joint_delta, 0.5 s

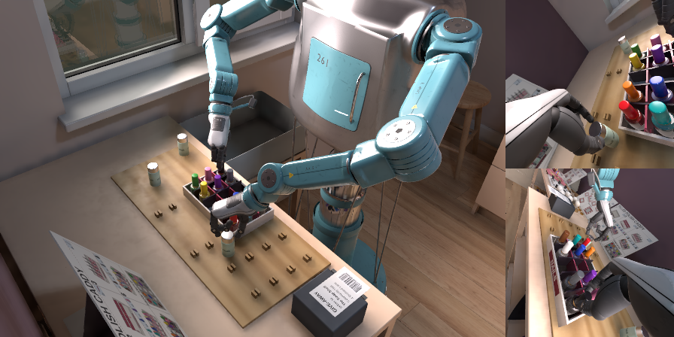R joints 30 56 -63 122 29 -46 29, 369 -165 84, 4 3 -100, 77 64 4, 6, tips 15 32 124, 15 63 125, 7 44 63. L joints 81 26 -116 87 40 -28 57, 512 58 83, 3 -3 -100, -77 64 -5, 18, tips 15 -23 125, 16 -70 126, 6 -43 74. Torso joints 397. Base. Camera 947 677 922, -49 -59 -64, -78 63 1

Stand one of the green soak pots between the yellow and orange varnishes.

R513514508527519480502516t500488500i500511500m500500504 L490498502491493504500482t500491499i500511498m500500498 B500500500
